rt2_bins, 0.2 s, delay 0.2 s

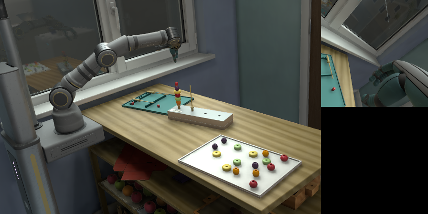R 640 -92 283, 21 22 -95, 65 69 31, 29, tips 13 19 104, 20 60 105, 5 60 106. Base. Camera -473 -1511 746, 53 76 -37, 79 -60 -12

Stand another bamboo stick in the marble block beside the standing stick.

0 134 187 131 170 160 116 164 128 128 128 128 128 128 128 128 128 128 128 128
